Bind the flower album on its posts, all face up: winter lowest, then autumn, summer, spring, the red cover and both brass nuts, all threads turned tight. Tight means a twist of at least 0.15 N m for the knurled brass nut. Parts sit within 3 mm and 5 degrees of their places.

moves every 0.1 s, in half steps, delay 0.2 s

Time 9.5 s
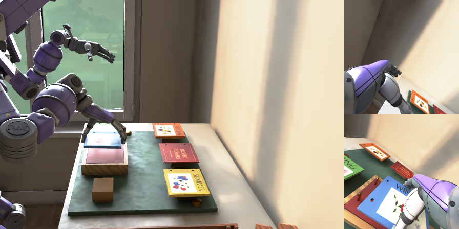C519 R447637559503600500599497516096t515479618i521613621m504611623r488611620e405611483 L424589681562545436428499430096t515512623i521394624m504394625r487393622e332629692

Rt499503501m501497501
Rt499502500i500492503r500498500
R500504511504500500500
R502508523506500500500t499504501i500492503r500499500
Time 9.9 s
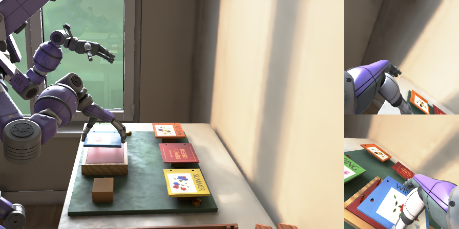C519 R446637560503600500599497516096t515479618i521612621m504611623r488611620e406612485 L423589681562545436428500430096t515512623i521394624m504394625r487393622e332630692

R502512527508500499500t499506502i499491503r500501500
R502512527508500499500
R503510518r500499500
R502506510t499506502i499490503r500498501
